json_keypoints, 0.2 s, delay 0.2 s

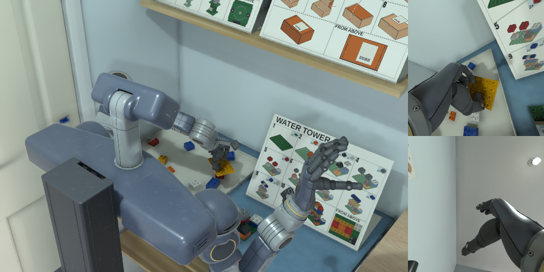R 293 -415 530, 53 -74 42, -13 41 90, 96, tips 15 -12 123, 21 106 124, 4 106 125, -13 107 122, -28 104 102. L 533 121 107, 1 0 -100, -97 -25 -1, 16, tips 17 -25 107, 17 -67 108, 6 -45 63, -10 -43 56, -22 -42 51. Base. Camera -584 -744 1229, 62 53 -58, 65 -76 1
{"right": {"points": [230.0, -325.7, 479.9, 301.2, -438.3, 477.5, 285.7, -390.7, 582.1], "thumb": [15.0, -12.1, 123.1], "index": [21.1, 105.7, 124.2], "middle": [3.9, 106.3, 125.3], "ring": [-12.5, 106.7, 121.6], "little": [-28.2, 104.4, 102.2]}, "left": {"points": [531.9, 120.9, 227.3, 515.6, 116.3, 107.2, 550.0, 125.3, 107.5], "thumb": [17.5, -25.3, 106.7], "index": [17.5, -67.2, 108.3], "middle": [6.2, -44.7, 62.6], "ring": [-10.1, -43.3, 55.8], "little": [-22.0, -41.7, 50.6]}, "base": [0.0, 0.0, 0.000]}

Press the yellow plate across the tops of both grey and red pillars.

{"right": {"points": [230.3, -326.3, 479.8, 301.5, -438.9, 477.3, 286.0, -391.3, 582.0], "thumb": [14.9, -12.0, 123.1], "index": [21.1, 105.6, 124.3], "ring": [-12.6, 106.7, 121.6]}, "left": {"points": [475.5, 40.3, 234.4, 466.8, 35.1, 114.4, 484.6, 44.7, 114.4], "thumb": [17.9, -34.2, 103.1], "index": [19.2, -56.5, 103.7], "middle": [6.2, -44.8, 62.5], "ring": [-10.3, -43.5, 55.7], "little": [-21.6, -41.7, 50.5]}, "base": [0.0, -0.1, 0.000]}
